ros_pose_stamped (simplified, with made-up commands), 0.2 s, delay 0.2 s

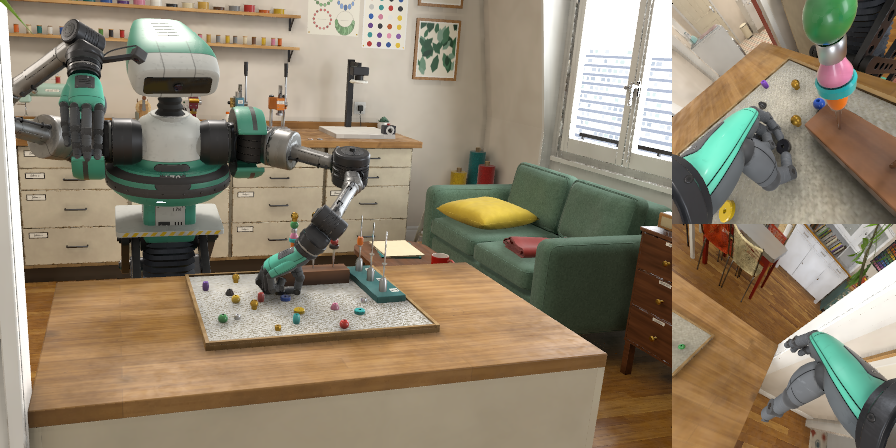R 574 -176 357, 0 0 -100, 100 0 0, 96, tips 15 -12 123, 21 106 124, 4 106 125, -13 107 122, -28 104 102. L 480 207 6, -16 5 -99, 27 96 0, 10, tips 18 -29 105, 18 -63 107, 6 -43 71, -10 -41 64, -21 -39 58. Base. Camera 1923 -144 563, -92 30 -25, 30 95 5
right_pose: {position: {x: 0.5744, y: -0.1761, z: 0.3573}, orientation: {x: 0.708, y: 0.707, z: 0.000, w: 0.000}}
right_gripper: {position: 0.0960}
right_thumb: {thumb_x: 0.0149, thumb_y: -0.0120, thumb_z: 0.1231}
right_index: {index_x: 0.0211, index_y: 0.1057, index_z: 0.1242}
right_middle: {middle_x: 0.0039, middle_y: 0.1063, middle_z: 0.1253}
right_ring: {ring_x: -0.0125, ring_y: 0.1067, ring_z: 0.1216}
right_little: {little_x: -0.0282, little_y: 0.1044, little_z: 0.1022}
left_pose: {position: {x: 0.4801, y: 0.2065, z: 0.0064}, orientation: {x: -0.137, y: -0.987, z: -0.013, w: 0.084}}
left_gripper: {position: 0.0097}
left_thumb: {thumb_x: 0.0179, thumb_y: -0.0286, thumb_z: 0.1052}
left_index: {index_x: 0.0180, index_y: -0.0633, index_z: 0.1069}
left_middle: {middle_x: 0.0064, middle_y: -0.0433, middle_z: 0.0714}
left_ring: {ring_x: -0.0099, ring_y: -0.0405, ring_z: 0.0641}
left_little: {little_x: -0.0210, little_y: -0.0389, little_z: 0.0576}
base: {forward: 0.0000, left: 0.0000, turn_left: 0.000}

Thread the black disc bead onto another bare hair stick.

right_pose: {position: {x: 0.5749, y: -0.1760, z: 0.3573}, orientation: {x: 0.708, y: 0.707, z: 0.000, w: 0.000}}
left_pose: {position: {x: 0.4808, y: 0.2114, z: 0.0377}, orientation: {x: -0.120, y: -0.989, z: -0.011, w: 0.086}}
left_gripper: {position: 0.0053}
left_thumb: {thumb_x: 0.0177, thumb_y: -0.0311, thumb_z: 0.1055}
left_index: {index_x: 0.0187, index_y: -0.0590, index_z: 0.1061}
left_middle: {middle_x: 0.0065, middle_y: -0.0433, middle_z: 0.0669}
left_ring: {ring_x: -0.0098, ring_y: -0.0405, ring_z: 0.0596}
left_little: {little_x: -0.0200, little_y: -0.0389, little_z: 0.0545}
